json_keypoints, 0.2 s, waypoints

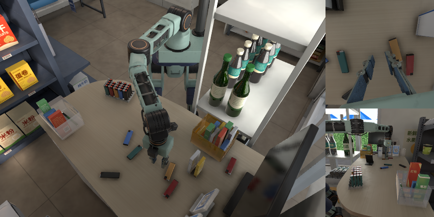R 684 -98 48, -1 1 -100, 47 88 0, 34. Base. Camera 1075 -85 866, -63 0 -77, 0 100 0
{"arm": {"points": [684.9, -98.3, 168.4, 671.5, -121.3, 48.4, 696.5, -73.9, 48.4]}, "base": [0.0, 0.0, 0.000]}

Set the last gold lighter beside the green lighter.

{"arm": {"points": [709.1, -52.5, 157.1, 698.4, -77.4, 37.2, 719.8, -28.3, 37.1]}}
